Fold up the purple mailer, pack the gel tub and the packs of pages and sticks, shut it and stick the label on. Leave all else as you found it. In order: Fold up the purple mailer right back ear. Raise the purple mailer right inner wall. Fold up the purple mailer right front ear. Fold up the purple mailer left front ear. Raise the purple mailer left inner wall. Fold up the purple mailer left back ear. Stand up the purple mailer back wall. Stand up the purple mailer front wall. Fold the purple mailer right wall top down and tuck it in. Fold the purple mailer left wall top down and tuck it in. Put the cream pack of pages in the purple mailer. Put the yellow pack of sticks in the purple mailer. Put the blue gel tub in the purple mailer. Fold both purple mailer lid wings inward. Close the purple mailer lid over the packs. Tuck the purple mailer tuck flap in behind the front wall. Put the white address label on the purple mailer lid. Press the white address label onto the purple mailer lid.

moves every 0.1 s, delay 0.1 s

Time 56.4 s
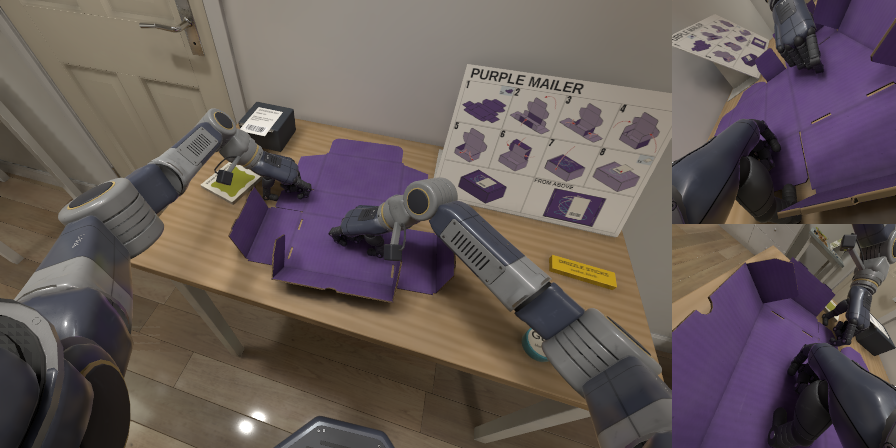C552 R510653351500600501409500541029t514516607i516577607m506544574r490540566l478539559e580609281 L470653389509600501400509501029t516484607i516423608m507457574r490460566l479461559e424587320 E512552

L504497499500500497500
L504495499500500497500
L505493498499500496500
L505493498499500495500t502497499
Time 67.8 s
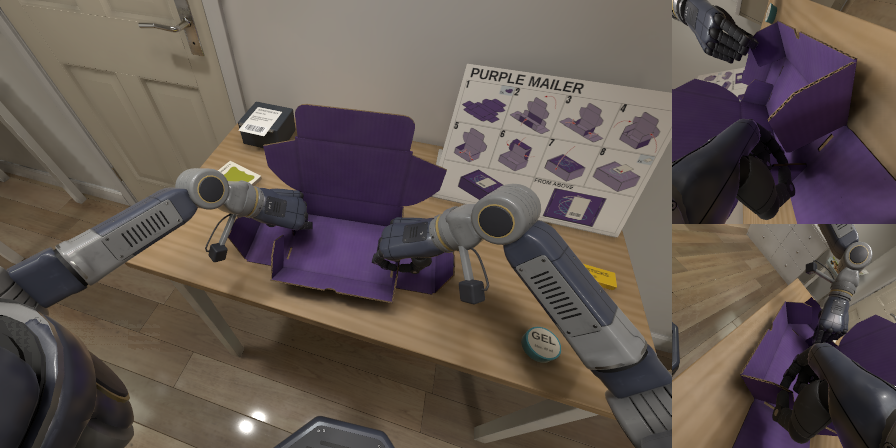C552 R526634328503599514403500524000t518536607i519551608m506544574r490540566l478539559e595612263 L476644362510586549402502518000t518463606i519449608m507455563r490457556l478458551e392595290 E512552

R500500501t502519488i504482486m500500497r500500497l501500497
R501502504499500500500t502520488m500500497r500500497
R502504509497500501500i504481485m500500497r500500497l501500497
R504507516493500501500m500500497r500500497
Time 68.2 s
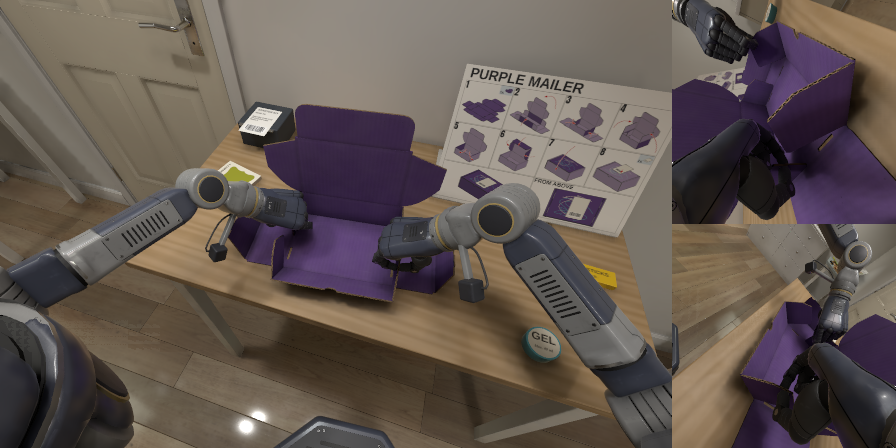C552 R526634329503599513403499524000t518537606i520550608m506544570r490540563l479539556e595612263 L476644362510586549402502518000t518463606i519449608m507455563r490457556l478458551e392595290 E512552

R505510521490500501500m500500497r500500497l500500498 L499506500500500500500
R504512520490500501500t503520487m500500497r500501497l500500498 L499505500504499498500
R503512516491500501500 L499504500508496496500
R503512513493500501500m500500497r500501498l500501498 L499503500512494494500t502482489i505520482
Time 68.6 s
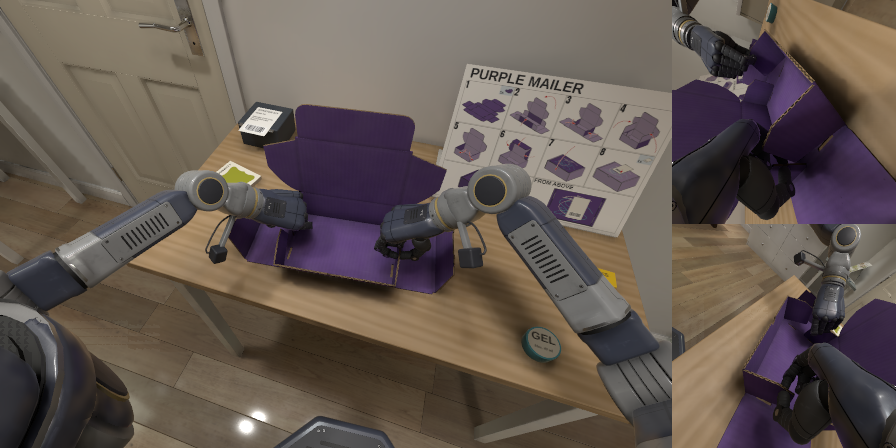C552 R528637337500600499403500524000t517537606i520550607m507544566r490540558l479539553e592607273 L476644362512584553401503517000t518463606i519449608m507455563r490457556l478458551e392598286 E512552

R503511510495500501500 L499502501514494492500
R503510508497500500500 L500500501515493491500e505524467
R502509506498500500500m500501499r499501499l500501499 L500499502516493492500
R501507503 L500499501515496494500
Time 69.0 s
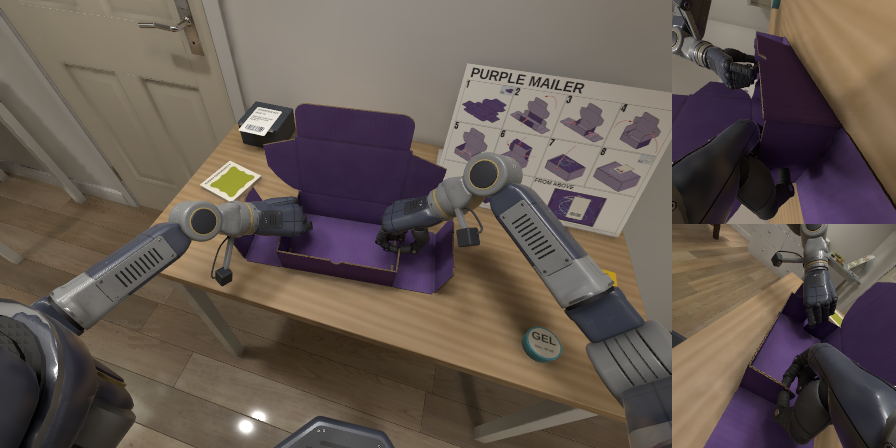C552 R529640341498600492403500524000t517536606i520550608m507544563r491541557l479540551e590605276 L476643363516569570401513509000t516463606i519449608m507455563r490457556l478458551e393608271 E512552

Re501497502 L500500500513498496500
Rr500502499l500501500 L500501499510499498500
L500502500508500498500
L501502500506500499500
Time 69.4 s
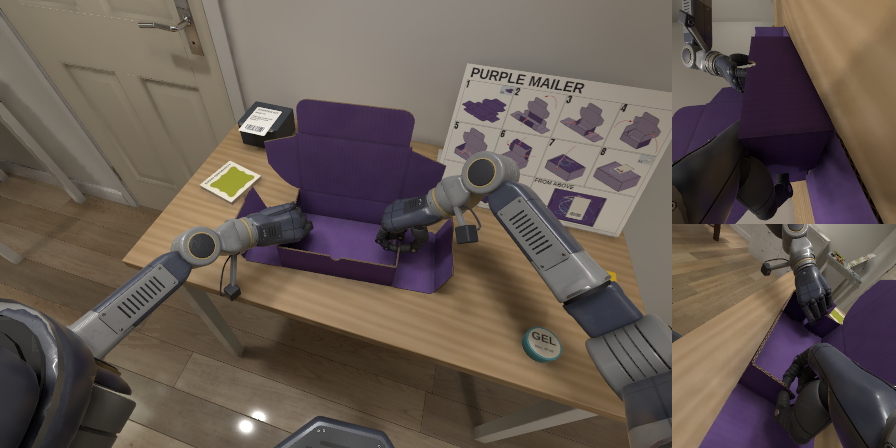C552 R529641342498600491403500524000t517536606i520550608m507545563r490542556l478541551e591604276 L476643363517556581402517509000t515462606i519449608m507455563r490457556l478458551e397613264 E512552

L501503500505500499500
L501504499504500499500
hold
hold
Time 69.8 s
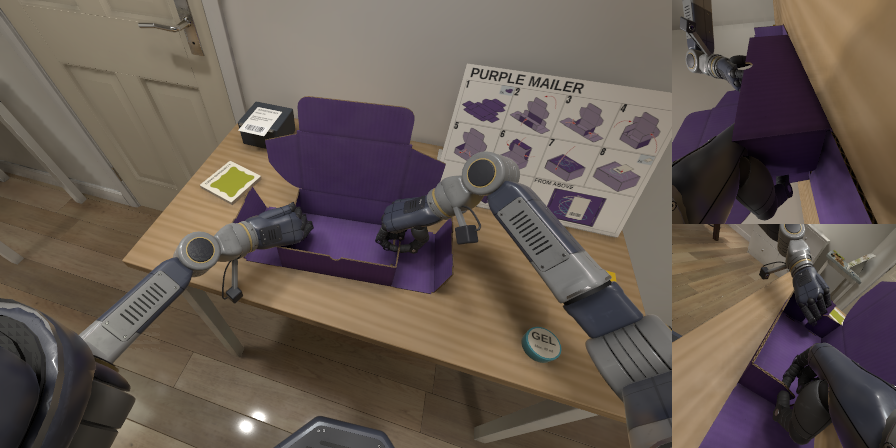C552 R529641342497600492403500524000t517536606i520550608m507545563r490543556l478542551e591604276 L477642364518552584402518510000t515462606i519449608m507455563r490457556l478458551e399616262 E512552

R500501499t502516491i503486490
R500498499t501506497i501495497 Lt506482490
R499488499504500501500t500499500i500501500
R501479498507501504500t500498500i500502500
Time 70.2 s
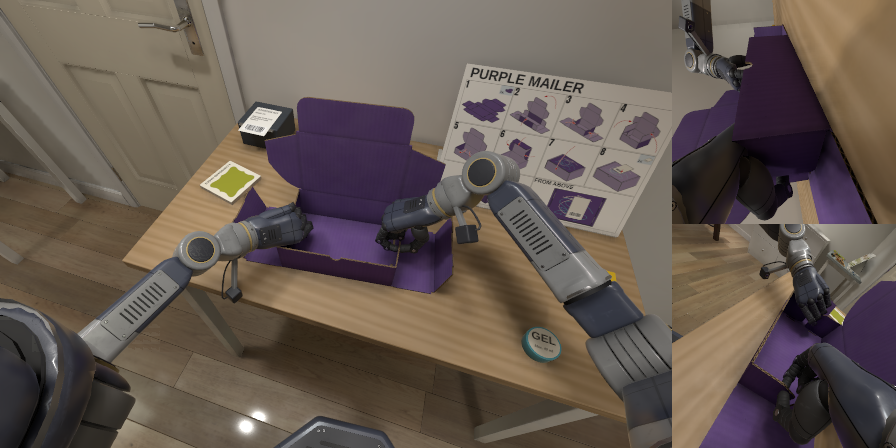C552 R529640342498600492403500524000t517536606i520550608m507545563r490543556l478542551e591604276 L477642364518552583402518510000t515462606i519449608m507455563r490457556l478458551e398615262 E512552

R515477498508502506500t500496500i499503500
R532481498507502508500t500495501i499504500
R544488497504502509500t499489500i498515500m500499505r500498504l500498504
R549494496503502509500t499490499i498516500m500498507l500499503e514505476
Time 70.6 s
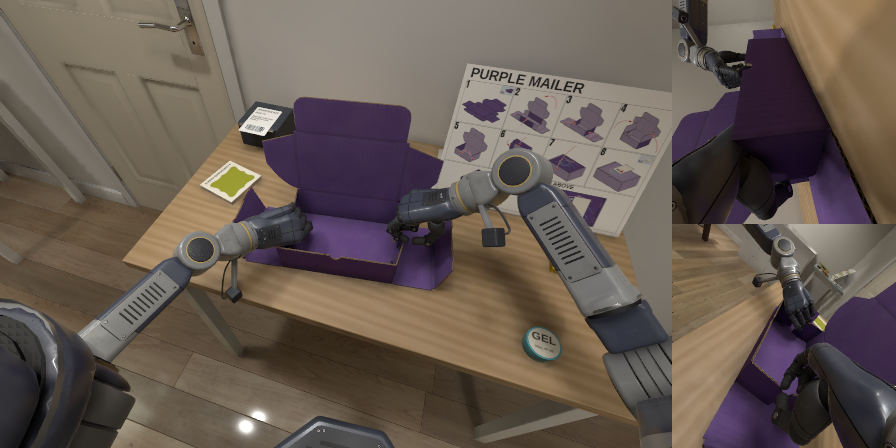C552 R538631341487599504404487526003t517531607i519555608m507545563r490543556l478542551e596608267 L476642364518552583402518509000t515462606i519449608m507455563r490457556l478458551e398615262 E512552

R551499496502502509500t500494500m500499507r500498506l501498505
R551503495502501508500t500499500m500500506l501500503
R545511494502500507500r500500504l500500503
R536518493501500506500m500500503r500500502l500500502
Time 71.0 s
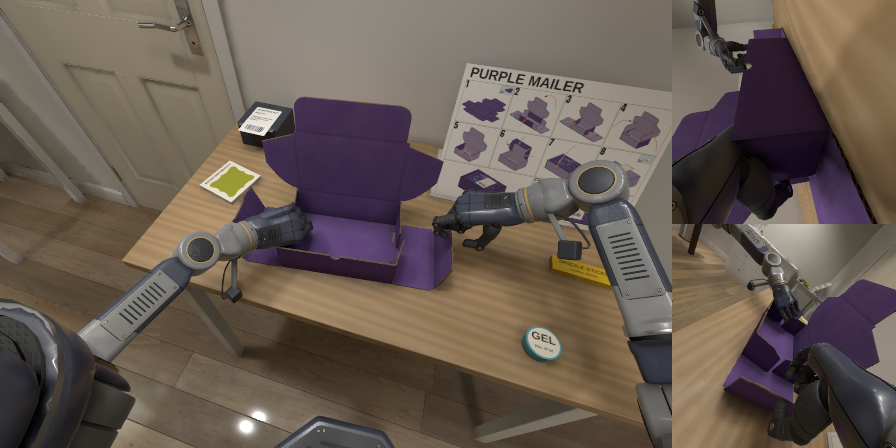C552 R559631339475596508408473528018t517524606i517570608m507543572r490541562l478540556e600610258 L476642364517552583402517509000t515462606i519449608m507455563r490457556l478458551e398615262 E512552

R520521495r500500502
R505519498500500501500r500500502l501500501
R498512500l501500501
Rr500499501
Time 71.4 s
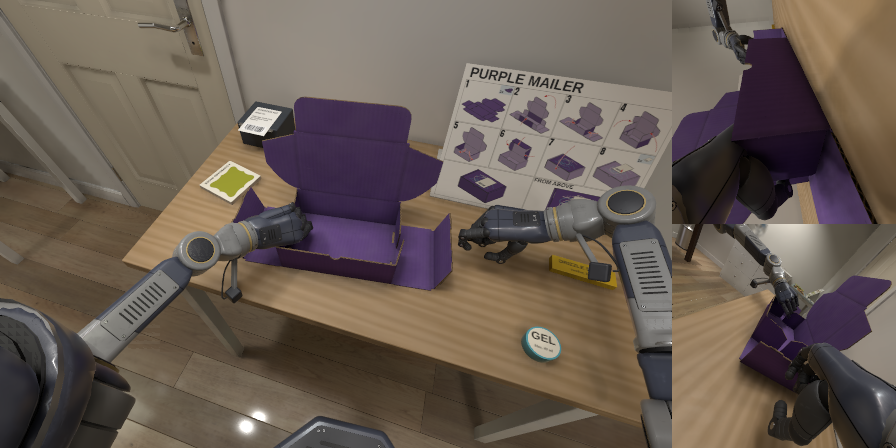C552 R567639338470595509409469528017t517524606i517570608m507543574r490541565l478540558e598612255 L476642364517552583402517509000t515462606i519449608m507455563r490457556l478458551e398615262 E512552

Rl500499501
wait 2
Lt507482490i505520481
hold
R499499499
hold
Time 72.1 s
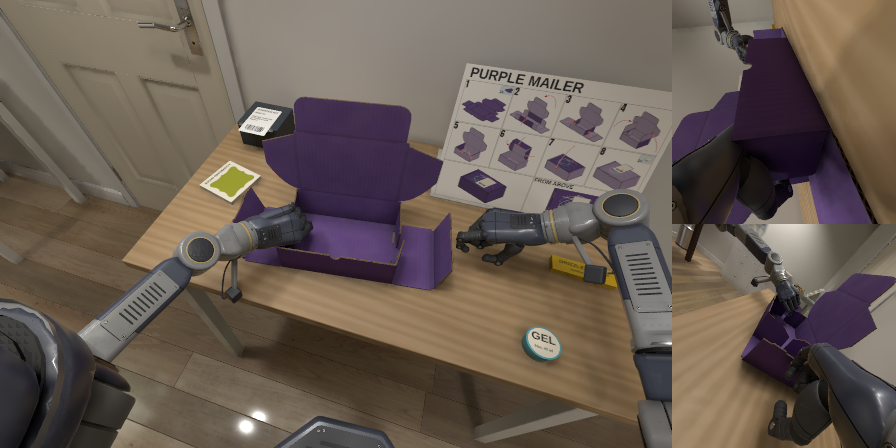C552 R566640338470595509409469528017t517524606i517570608m507543574r490540566l479539559e598612256 L476642364517552583402517509000t515462606i519449608m507455563r490457556l478458551e398615262 E512552

hold
hold
R488505505500499500500e499498505
R477511510500498500500
R472515511500498498500
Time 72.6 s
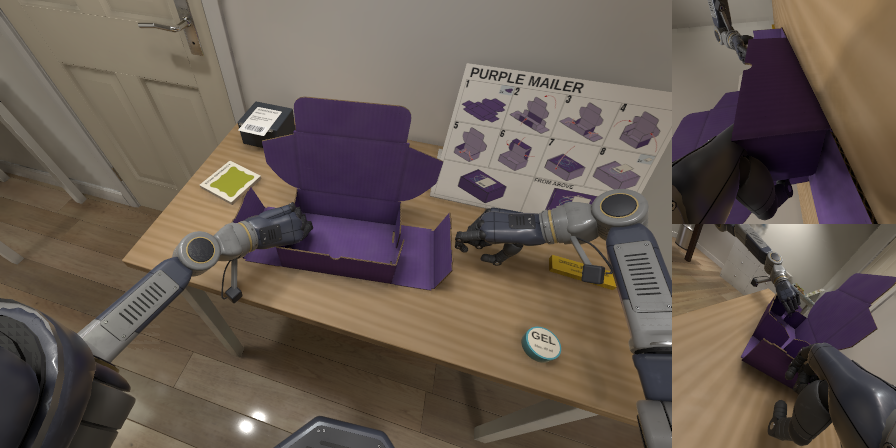C552 R564640339470595509409469527017t517524606i517570608m507543574r490540566l479539559e598612256 L476642364517552584402517509000t515462606i519449608m507455563r490457556l478458551e398615262 E512552

R470518509499499496500
R473518507499499494500
R478517504499500493500
R485515502498501492500
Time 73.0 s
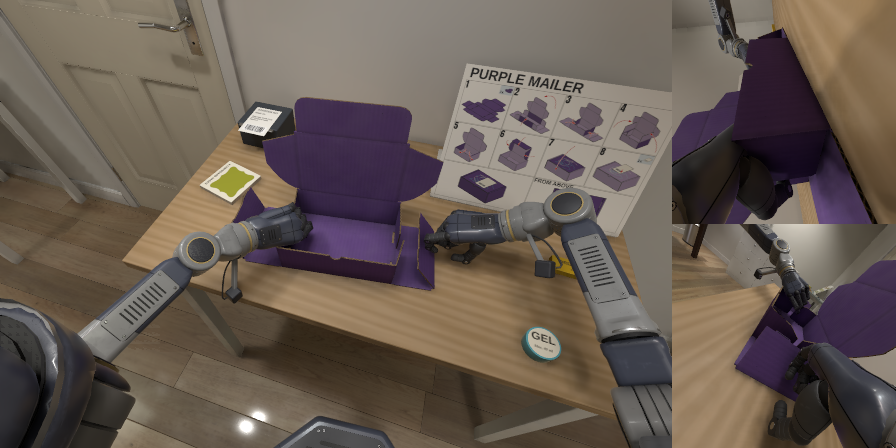C552 R553648343475597507407474525017t517524606i517570608m507543574r490540566l479539559e594613261 L476642364517552583402517509000t515462606i519449608m507455563r490457556l478458551e398615262 E512552

R491512501498500492500i499501500
R493507501
R492503501500500498500i499503501
R490503501i499504502 Lt508482490
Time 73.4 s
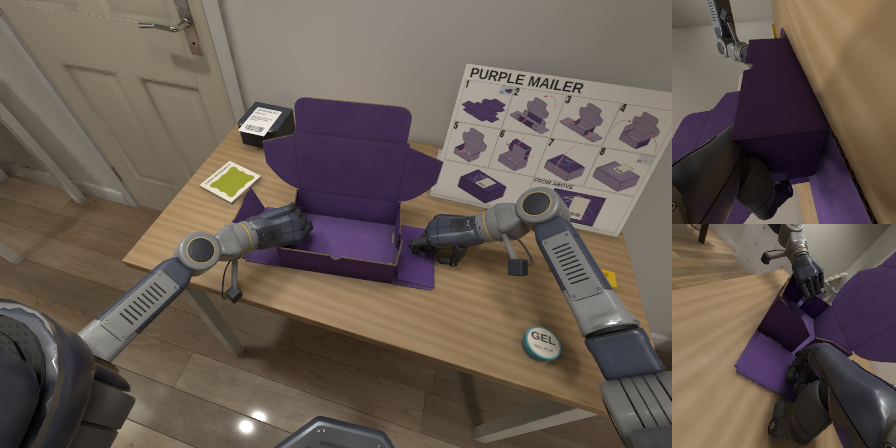C552 R549653344484599504405484526016t517524606i517567606m507543574r490540566l479539559e593613264 L476642364517552584402517509000t515462606i519449608m507455563r490457556l478458551e398615262 E512552

R490502501i499505503e500499503
hold
Ri499505503
R497503499
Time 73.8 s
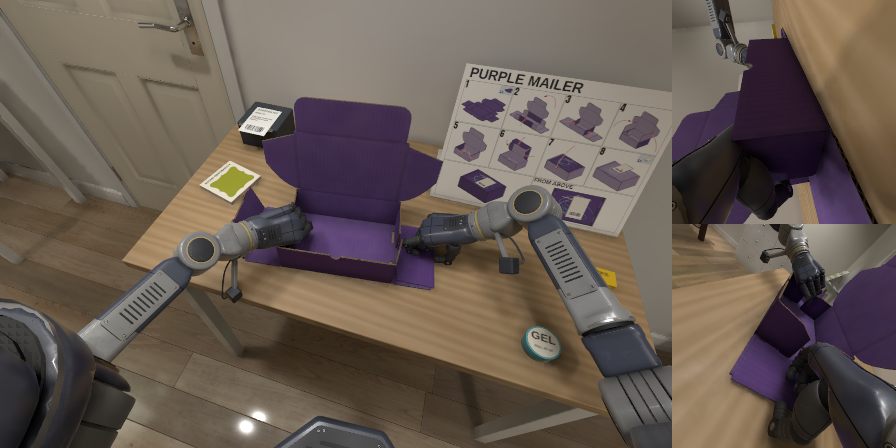C552 R546652345485599504405484526018t516523606i517569607m507543574r490540566l479539559e592612265 L476642364517552583402517509000t515462606i519449608m507455563r490457556l478458551e398615262 E512552

Rt501500500
hold
R497502499500500501500i499503502
R497500499501500504500
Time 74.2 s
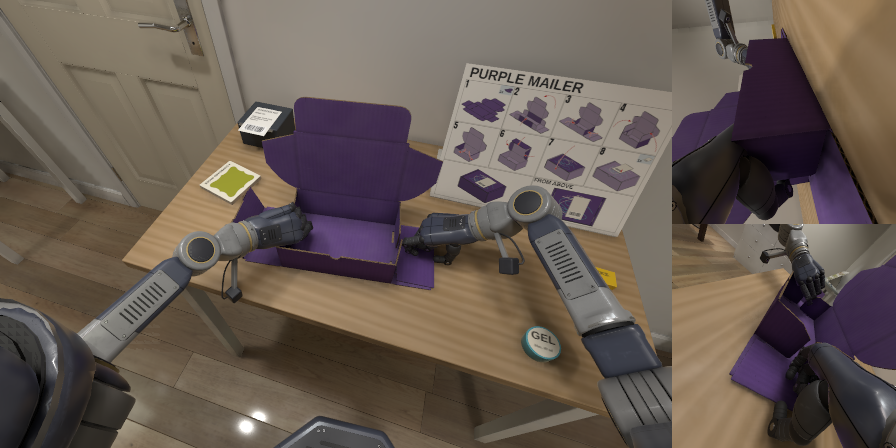C552 R546652345485599505405484526019t516523606i517571607m507543574r490540566l479539559e592612264 L476642364517552584402517509000t515462606i519449608m507455563r490457556l478458551e398615262 E512552

R498499499501500506500t501501500
R498498499501500507500
R498496499502500509500
R498493499503500513500t502502500i500500501
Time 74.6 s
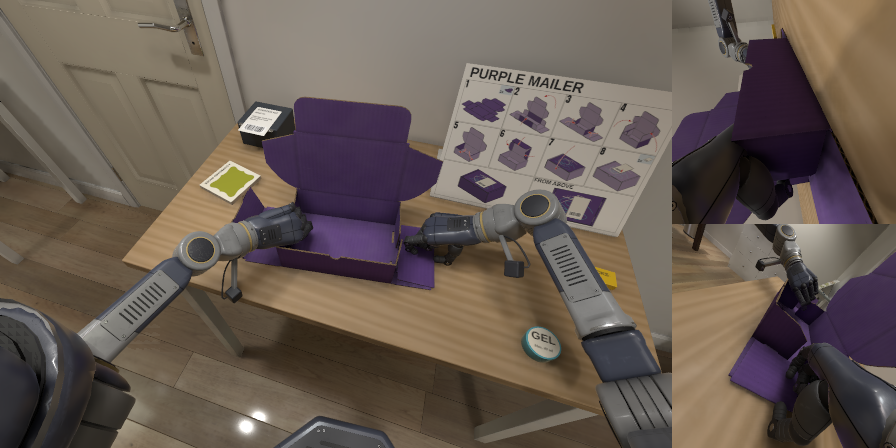C552 R545651345476597507407475526020t516522607i516572609m507543574r490540566l479539559e592614263 L476642364517552583402517509000t515462606i519449608m507455563r490457556l478458551e398615262 E512552

R498491499504500517500t502503499 Lt509482490i505520480
R498489499505500519500t501503499i501498499
R497487499505500519500t500506498i501495497m500500498r500501498l500501498
R495485499505500519500m500500497r500500497l501500497
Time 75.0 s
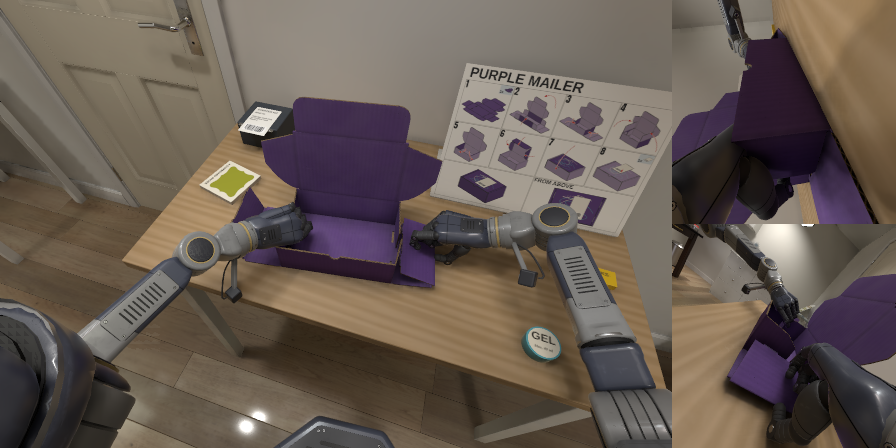C552 R545647345453587513416452523021t517521607i517571608m507543574r490540566l479539559e589617260 L476642364517552584402517509000t516463606i519449608m507455563r490457556l478458551e398615262 E512552

R493484500504499517500t501507498m500500497r500500497l501501497
R491483501503499513500m500500497r500500497l501501497
R487484501503500505500t501505499m500500497r500500497
R482485501503500495500t501502501i500501501m500500497r500500497l500500498e502500498
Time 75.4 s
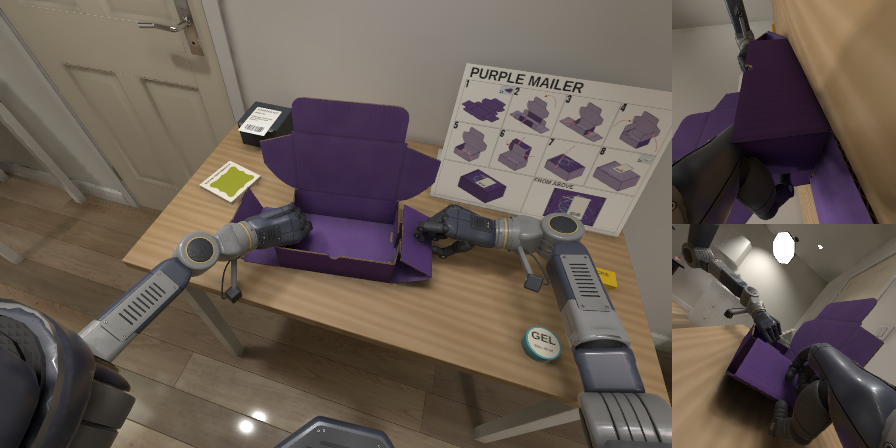C552 R541639345436575518427434519015t516525605i517567606m507543570r490540561l479540555e586619259 L476642364517552584402517509000t516463606i519450608m507455563r490457556l478458551e398615262 E512552

R480488501504501488500m500500497r500501498l500500498e505498498
R482490501506501484500t501499501i500502501m500501498l500500499
R482494501508501483500t501501501i500500501m500501500r500501501l500500501
R482496501510502484500t501500501m500500502r500500502l500500502
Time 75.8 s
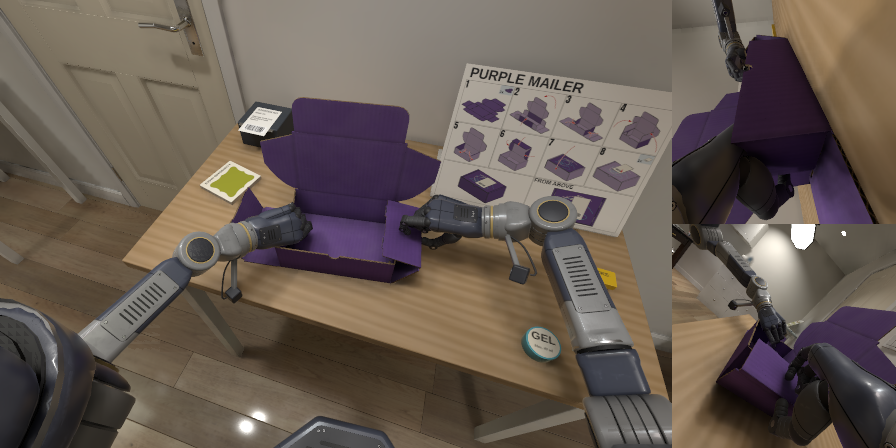C552 R536635346452584524416448516015t517526605i518568607m507544567r490541559l479540554e588619259 L476642364517552584402517509000t516463606i519450608m507455563r490457556l478458551e398615262 E512552

R482498500512503485500m500500503r500500503l500500503
R483497500512504486500m500500503
R485498501510504488500m500500503r500500502l500499502
R488499501508503490500
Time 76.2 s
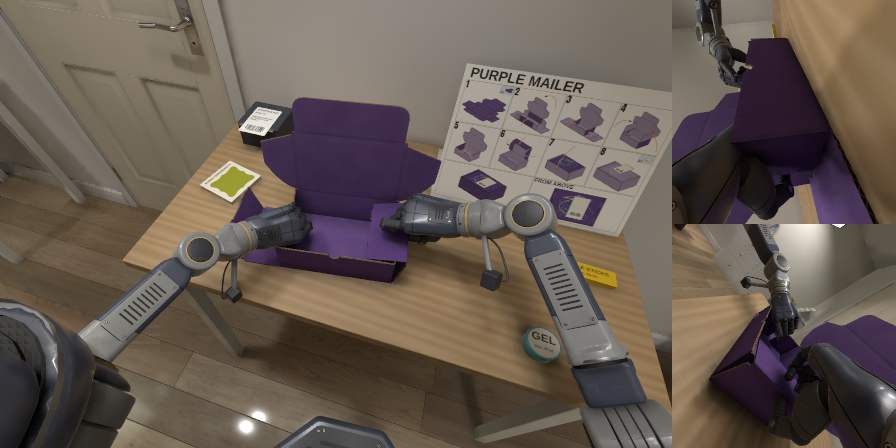C552 R529634348473588539407465514015t517526606i517568608m507544570r490541563l478540557e587620257 L476642364517552584402518509000t516463606i519450608m507455563r490457556l478458551e398615262 E512552

R492499500505502494500
Rm500500501r500500501l501500501
R499499500501500499500
hold
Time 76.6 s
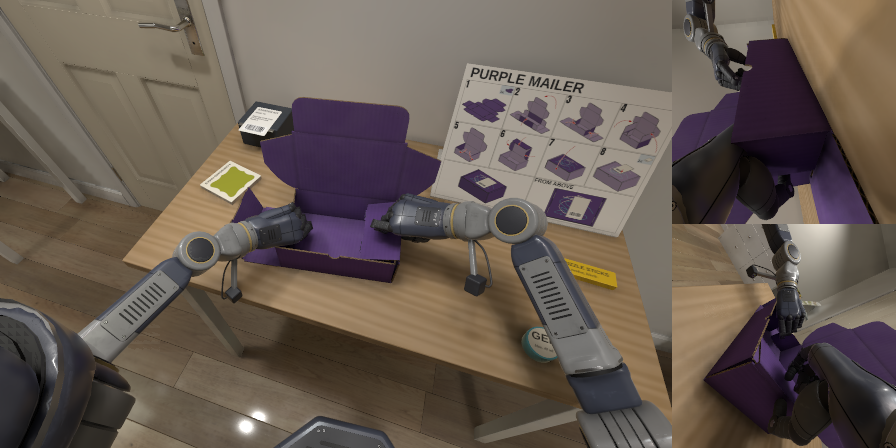C552 R527634348481587545405472514015t517526606i517568608m507544572r490541564l479539558e587620257 L476642364517552584402518509000t516463606i519450608m507455563r490457556l478458551e398615262 E512552

hold
Rm499495500r500495501l501497501
Rm499498505r499499506l500500506
Rm499502509r499501508l501501507
Rm500503509r498502509l498501507
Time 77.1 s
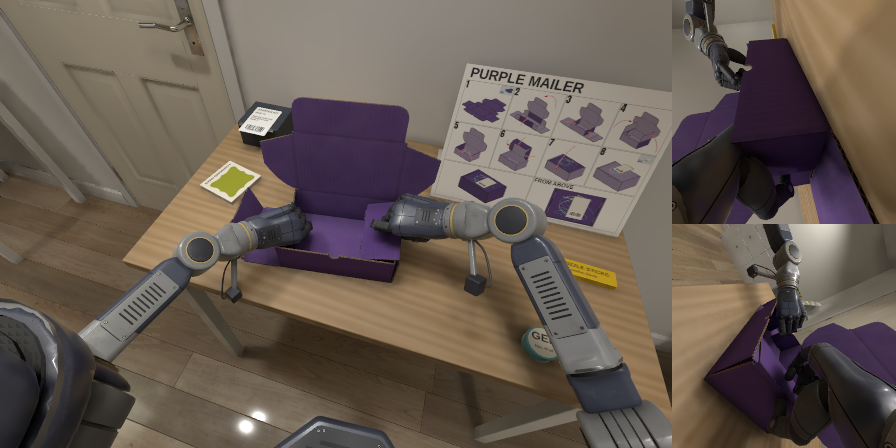C552 R527634348481587545405472514013t518526606i517568608m506540574r490538567l479537560e587620257 L476642364517552584402518509000t516463606i519450608m507455563r490457556l478458551e398615262 E512552

Rm500504509r499502509l499502507
Rm500505509r499503509l499502507
Rm499505509r500504509l499503507
Rm499506509r500505509l499504507
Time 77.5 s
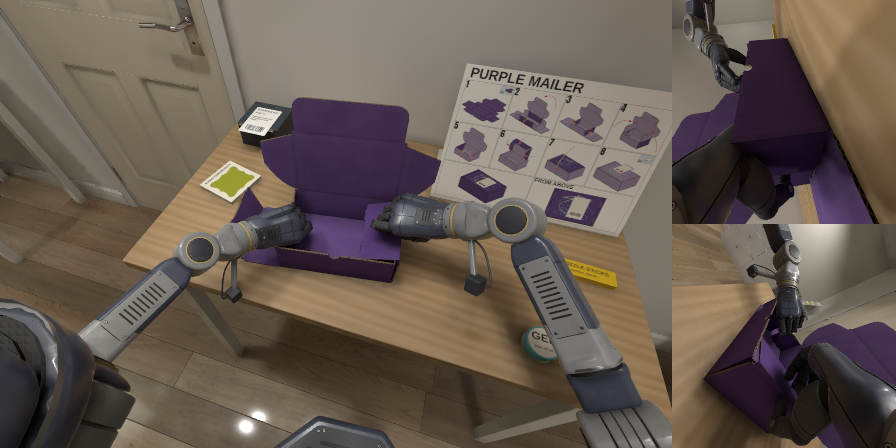C552 R527634348481587545405472514016t518526606i518568608m506545586r489541579l478540570e587620257 L476642364517552584402518509000t516463606i519450608m507455563r490457556l478458551e398615262 E512552

Ri499500500m500506508r500506508l499504507
Rm500505507r500506508l500505507
Rm500503506r499507508l500506507
Rm500502505r500506507l500507506
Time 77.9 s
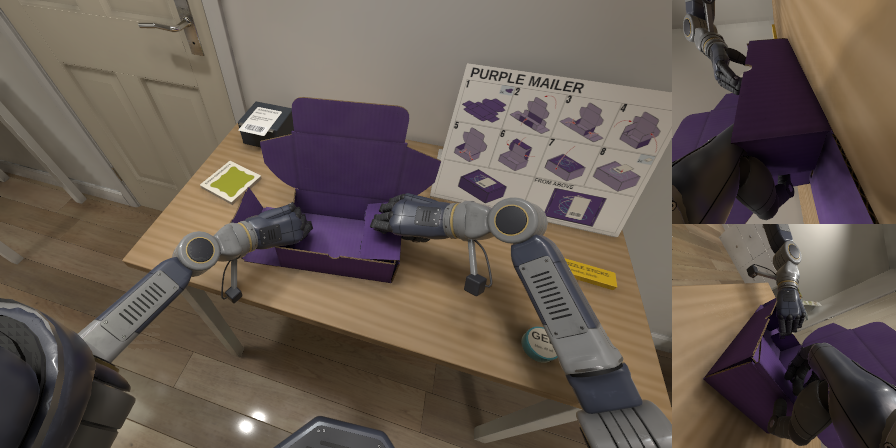C552 R527634348481587545405472514019t518526606i518569608m505551597r489548590l476545580e587620257 L476642364517552584402518509000t516463606i519450608m507455563r490457556l478458551e398615262 E512552

Rm500493500r501493501l501496501
Rm500501505r500498503l501497502
Rm500508507r500506506l500505505
Rm500510508r500509508l500508506
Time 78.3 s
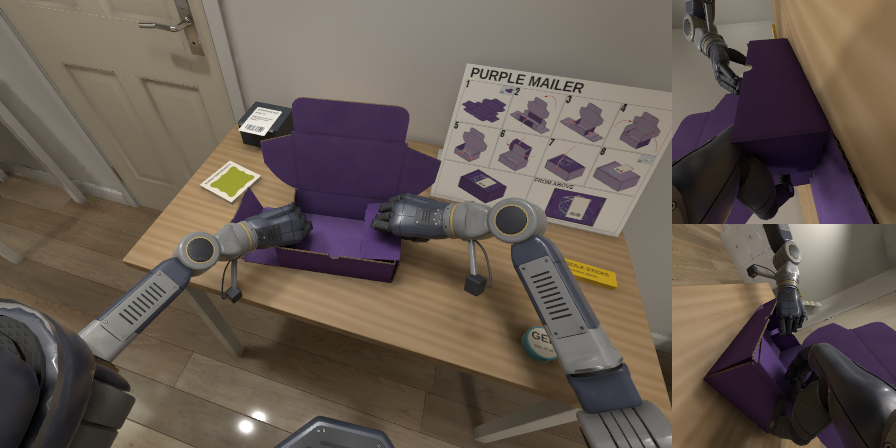C552 R527634348481587545405472514018t518525606i517568608m505549601r489547596l477545585e587620257 L476642364517552584402518509000t516463606i519450608m507455563r490457556l478458551e398615262 E512552

Rm500508507r500507506l500507505
Rm500507506r500504505l500503504
Rm500509506r500503504l500502504
Rm500511506r500503504l500502503
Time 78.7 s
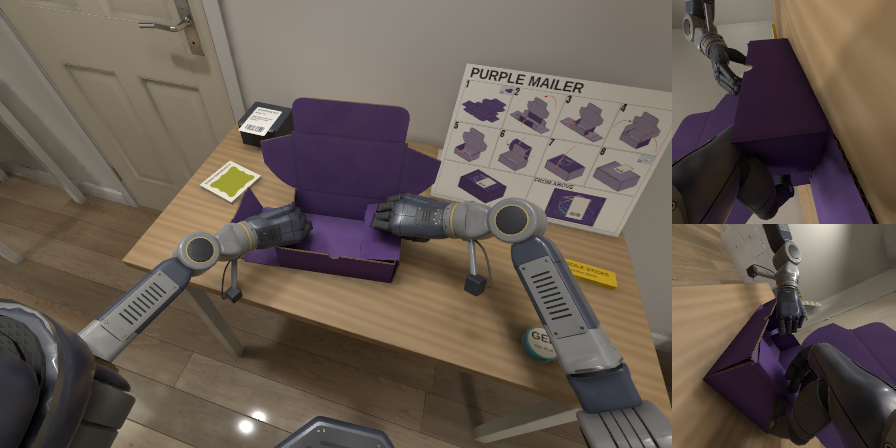C552 R527634348481587546405472514023t518525606i517570608m505557609r488558605l477554592e587620257 L476642364517552584402518509000t516463606i519450608m507455563r490457556l478458551e398615262 E512552

Rm500510506r500503504l500503503
Rm500506504r500503504l500503503
Rm501499503r500503504l500503503
Rm501493502r500503504l500502503
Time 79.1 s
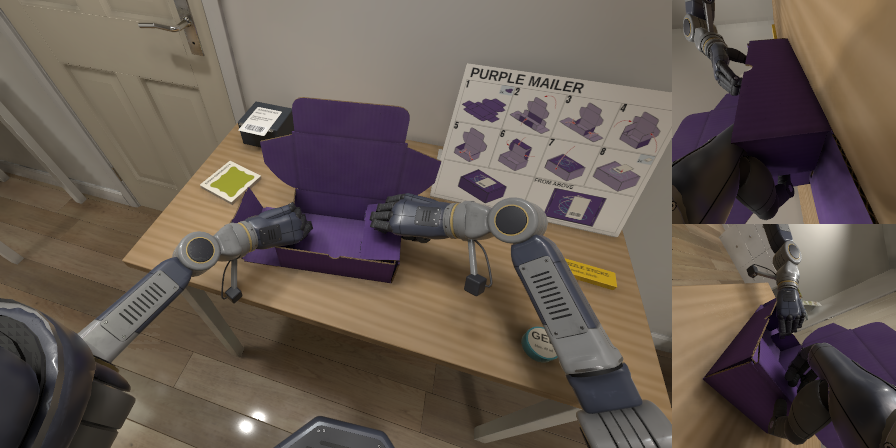C552 R527634348481587545405472514028t517526606i517568608m504569617r488562612l477558597e587620257 L476642364517552584402518509000t516463606i519450608m507455563r490457556l478458551e398615262 E512552

Rm502493502r500503503l500502503
Rm502493502r500503503l500503503
R499501501502500500500m502494501r499503503
R496501504507499498500i499503500m501496502r499503503l499503502
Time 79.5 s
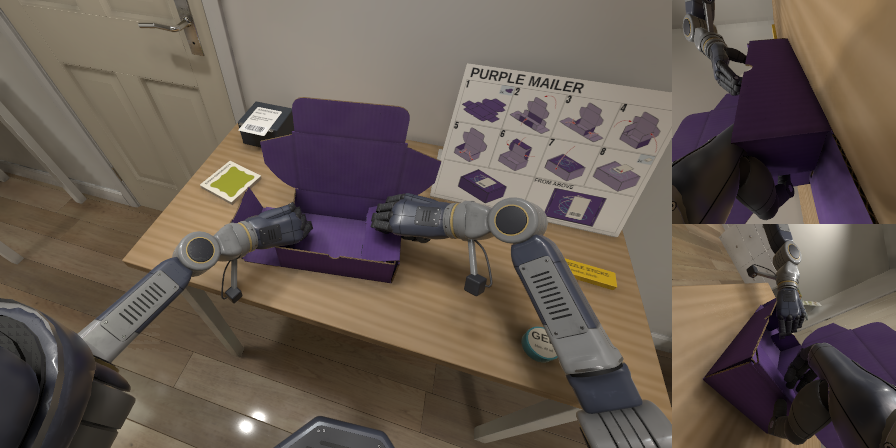C552 R527634348481587545405472514025t517525606i518566607m505565620r488566616l477561601e587620257 L476642364517552584402518509000t516463606i519450608m507455563r490457556l478458551e398615262 E512552

R495502506511499496500m501499502r500503503l499503502
R496503505512501496500m501503503r500503502
R497506503511501496500m500508503r500504502l500503502
R498509503508501496500m499511503r500503502l500503502e496505490
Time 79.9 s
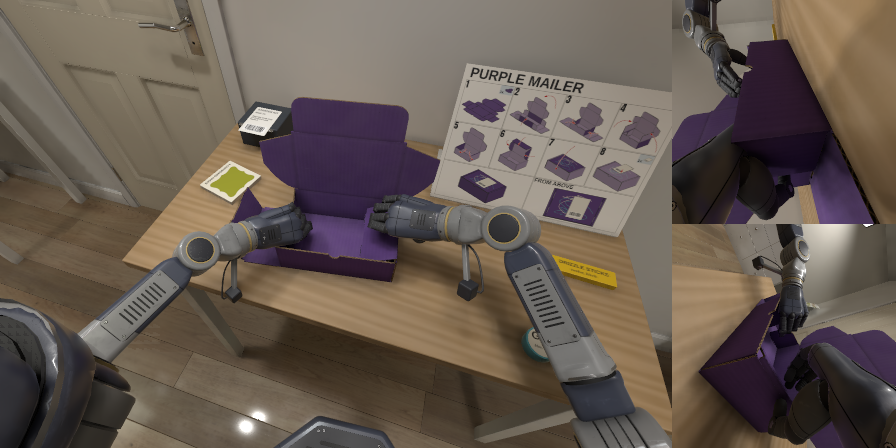C552 R526634351485581557404475510026t518525606i518566607m505567624r488570620l476565603e584623254 L476642364517552584402517509000t516463606i519450608m507455563r490457556l478458551e398615262 E512552

R498512503507501497500e496505492
R498514503507500498500m500498499l500503502 L502504499
R497514503506500499500l499503502
R497513503505500499500i500499500l499503501
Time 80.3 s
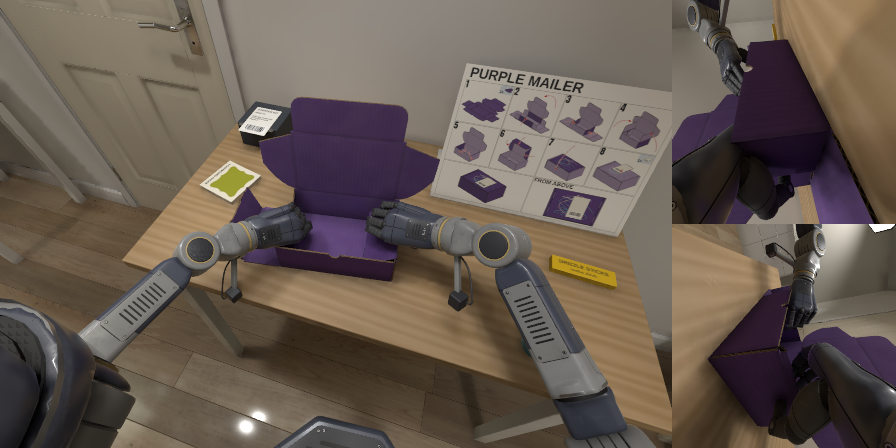C552 R526638353490574567403478509032t517525606i517569607m503575627r488573622l476568606e582625250 L476642364517552584402518509000t517463606i519450608m507455563r490457556l478458551e398615262 E512552

R497511502504500499500l499504501
hold
Rl500503501
R497502499
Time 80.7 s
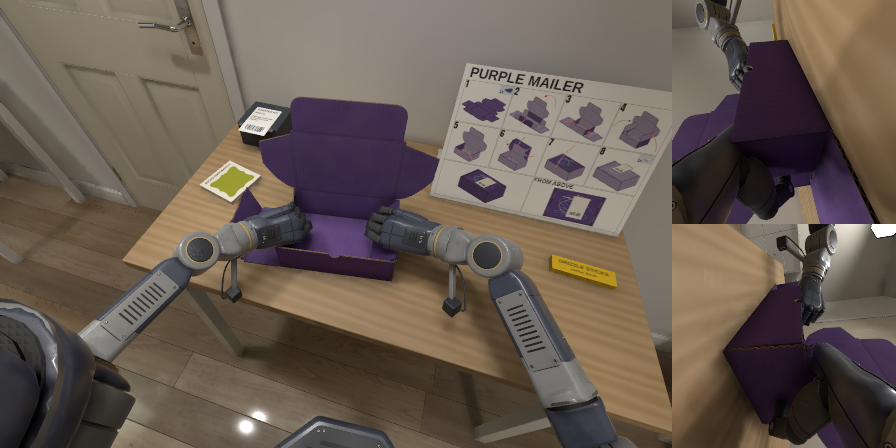C552 R526642354491570571403479508030t517525606i517569607m503572625r488573622l474573607e580627247 L476642364517552584402518509000t517463606i519450608m507455563r490457556l478458551e398615262 E512552

hold
Ri503495502m500493501r499492500l498493502
Rm501487495r499487497l497494502
Rm501487495r500487496l498493501
Rm501488494r501488495l499491500
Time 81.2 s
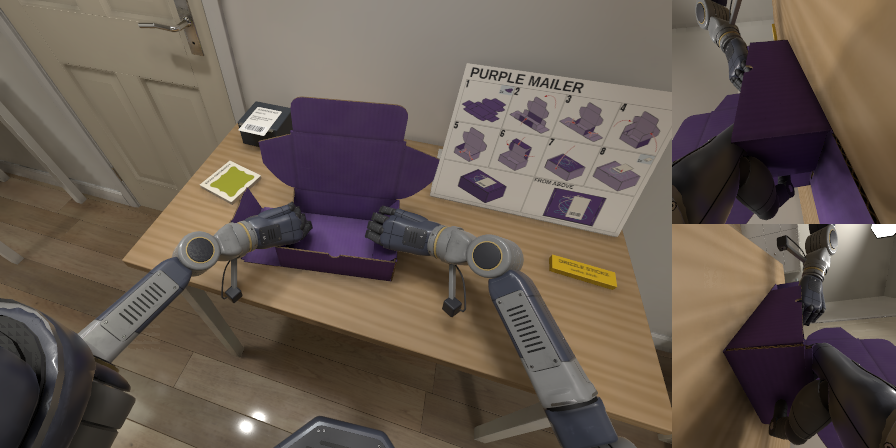C552 R526642354491570571403479508024t516525606i520565609m504562623r487563620l472569610e580627247 L476642364517552584402518509000t517463606i519450608m507455563r490457556l478458551e398615262 E512552

Ri500498501m501488494r501488495l500491500
Rm501489493r501489494l501492499
Ri500499500m500489493r502489494
Rr502490494
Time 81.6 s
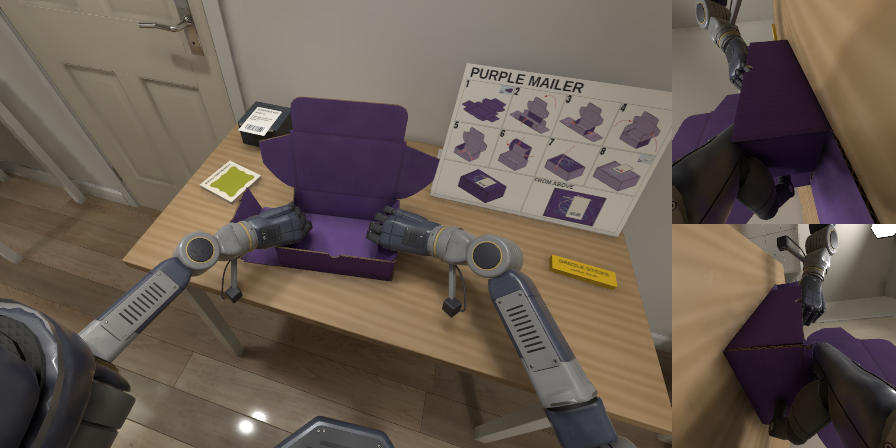C552 R526642354491570571403479508020t516524606i520563610m505557620r487553616l472559610e580627247 L476642364517552584402518509000t517463606i519450608m507455563r490457556l478458551e398615262 E512552

hold
hold
Ri502494501m501489493r501490493
hold
Ri501493500m502490493
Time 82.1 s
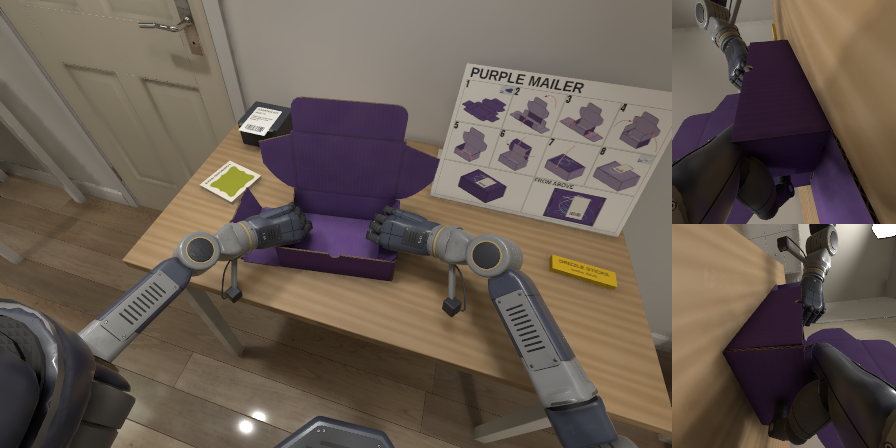C552 R526642354491570571402480508019t516523607i521561610m503554619r489551615l472557609e580627248 L476642364517552584402518509000t517463606i519450608m507455563r490457556l478458551e398615262 E512552

Ri499492498
Ri499492497m501491494
hold
Rt501504499m500492495
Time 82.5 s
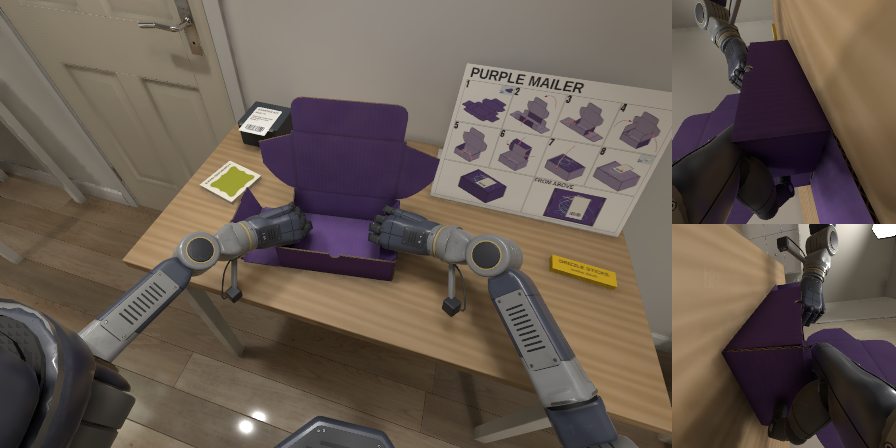C552 R526641354491570571402480508016t517523607i522555611m505553618r490550614l472557609e580627248 L476642364517552584402518509000t517463606i519450608m507455563r490457556l478458551e398615262 E512552

hold
hold
R499508500500499501500
R499512500500499502500
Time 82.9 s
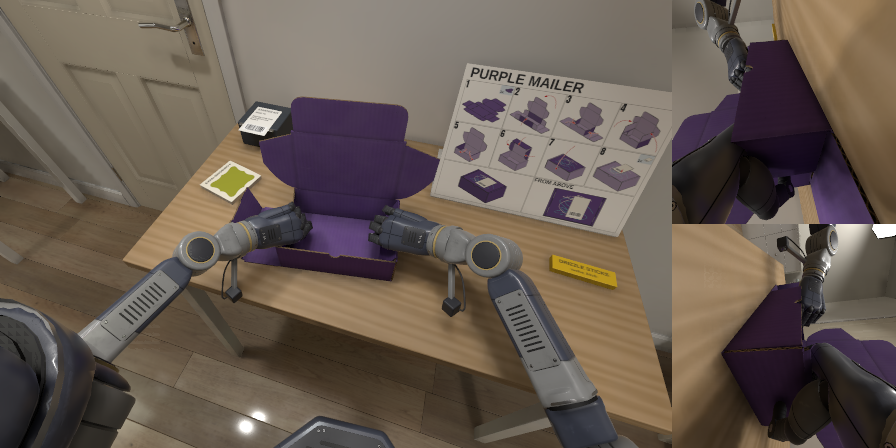C552 R526641354491570571402479508016t517523607i522555611m504552617r490549613l472557609e580627248 L476642364517552584402518509000t517463606i519450608m507455563r490457556l478458551e398615262 E512552

R499516499
R499519499498501499500
R498520500497503496500
R498520501496505494500m500494497
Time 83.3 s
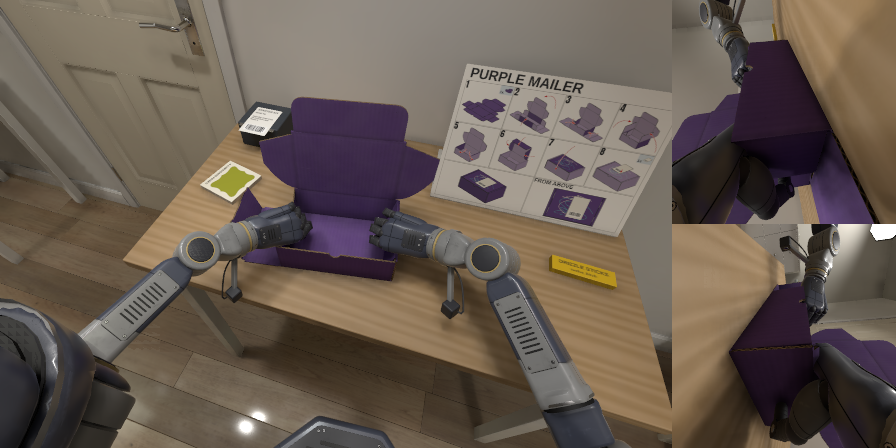C552 R526644354492570571402480509011t515523607i522550609m505549615r490548612l472557609e579627248 L476642365517552584402518509000t517463606i519450608m507455563r490457556l478458551e399615263 E512552

R498521501497506494500i500498499m500495496
R498520502499506493500m501495496
R498519502500505494500m501494495
R499518502501504496500m501493495
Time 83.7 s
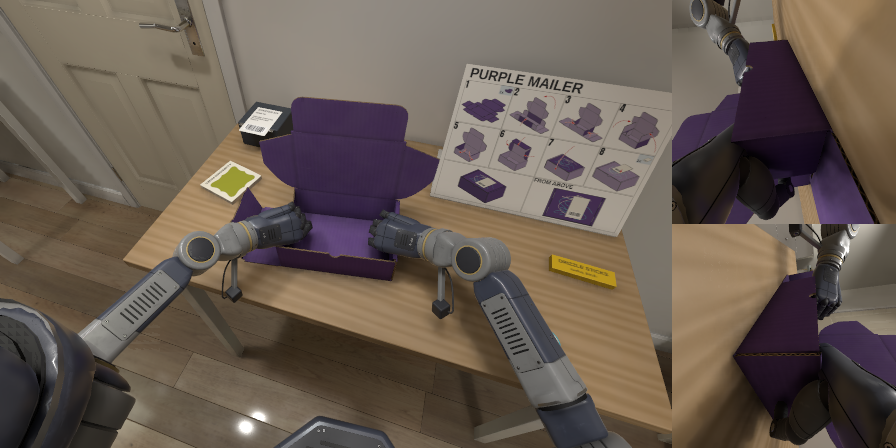C552 R527646355504573568402489517008t515524607i521548608m505546613r490546610l472557609e578627249 L476642365517552584402518509000t517463607i520450608m507455563r490457556l478458551e399615263 E512552

R500517501501503498500
R500516501
R500510500502498503500 Lt508481489i505519481
R500503500503495505500
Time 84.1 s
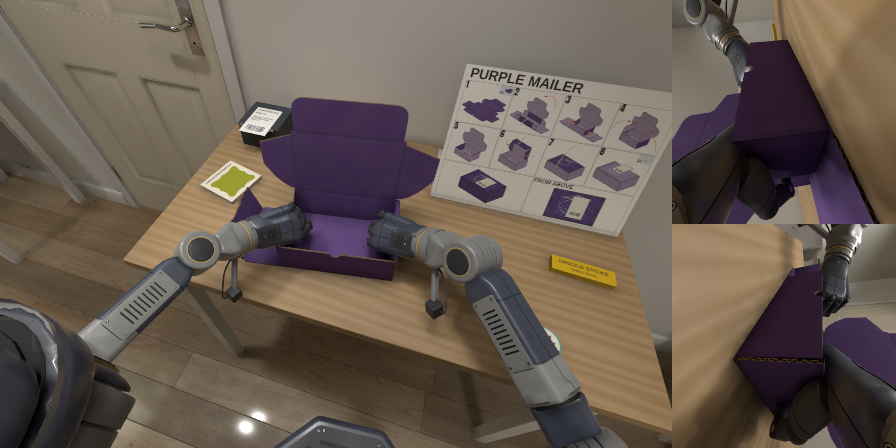C552 R526647355509574567402493520008t515523607i521548607m505545612r490545610l472557609e578627250 L476642365517552584402518509000t517463607i520450608m507455563r490457556l478458551e399615263 E512552

R500503500503497504500r500495497
R500503500503499503500r500494496
Rr500494495
Rr501493494
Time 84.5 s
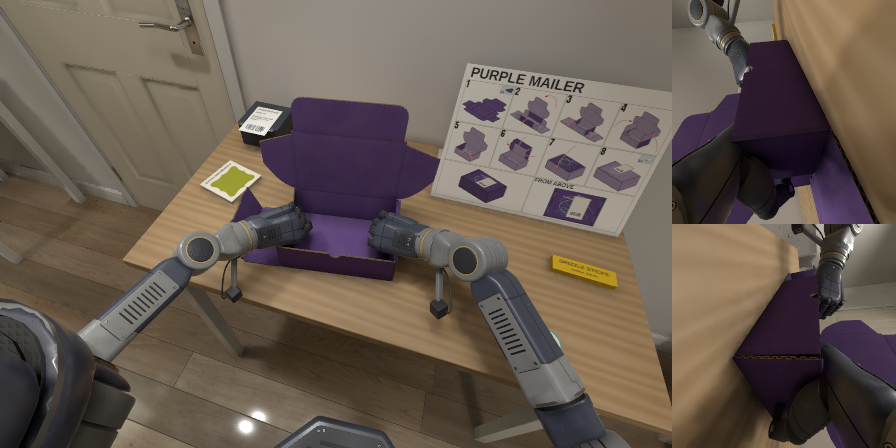C552 R526646354504574568402489518009t516522608i521548607m505544612r489544610l472557609e578627249 L476642364517552584402518509000t517463606i519450608m507455563r490457556l478458551e399615262 E512552

Rr500496497
Rt501501503i501510506m500499499
Rt500486513i503533513m498521508r500506503l499505501
Rt501464513i502562507m496553509r498534510l495523501
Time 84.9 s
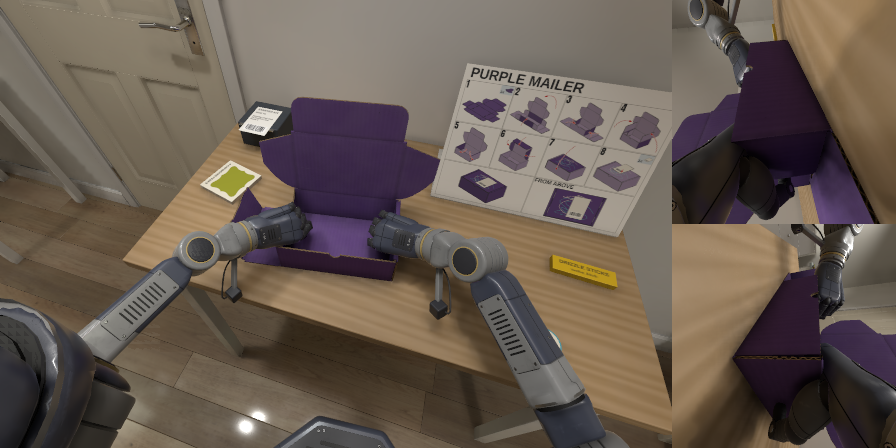C552 R526646354504573568402489518010t516522608i522550609m505544612r489544610l472557609e578627249 L476642364517552584402518509000t517463606i519450608m507455563r490457556l478458551e399615262 E512552

Rt499450498i500562495m499575498r497567505l494547492
R502504500502499501500t500458486i497540490m502562488r499572491l498556477
Rt499478487i497518492r501549484l502538478
Rt499492492i498510494m502512493l502518484
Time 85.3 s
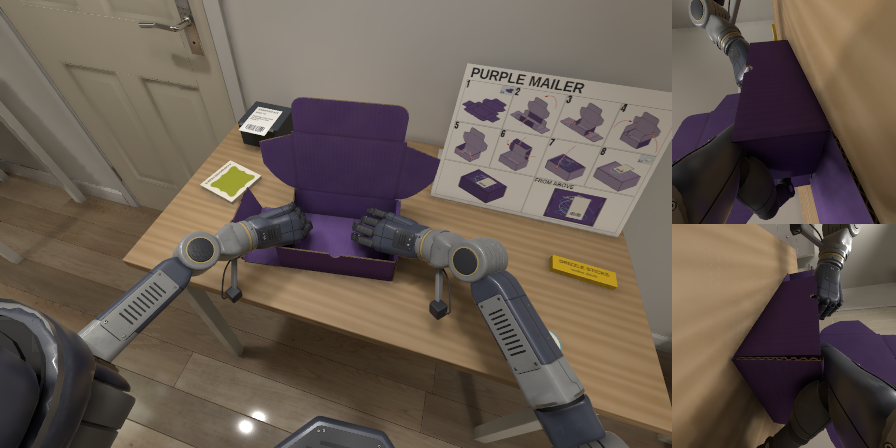C552 R526646354503573568402488517096t516473615i523620613m502618615r486608617l466605601e578628248 L476642364517552584402518509000t517463606i519450608m507455563r490457556l478458551e399615262 E512552

Rt499497497r500508495l501507492
R502502500t500503502i500497503m500495504r500497504l503497503 Lt507485493i504515487
R502491499500499499500t500511509i500489510m500488510r500489509l503492508 L502502499t502495498i501506496
R502479498497499499500t500511509i500488510m500488510r500488510l502491509 L502499499502501500500t500501500i500499500
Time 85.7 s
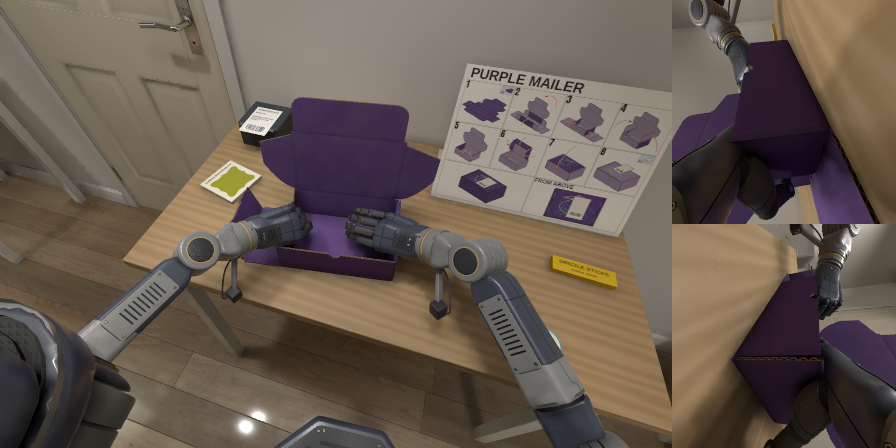C552 R526646354503574568402489517096t515466609i521626610m504627611r487628608l470621588e579627249 L476642364517552584402518509000t517463607i519450608m507455563r490457556l478458551e398615262 E512552

R501473495491499501500t500510507i500486509m500488509r500488509l501491508 L499490498499501501500t500502500i500498501
R500474492485500503500t500506503i500485508m500488507r500488508l501490508 L495479496495502501500t500504501i500496501e481477513
R500476491482500504500t500504502i500487507m500487506r500486506l500490508 L491472495490503502500t500504500i500496500e476468519
R499477492482500504500t500504502i500488504m500487503r500486503l500490506 L489473495487503503500t500509498i498486499m500501505r500500503l500501504e478467521
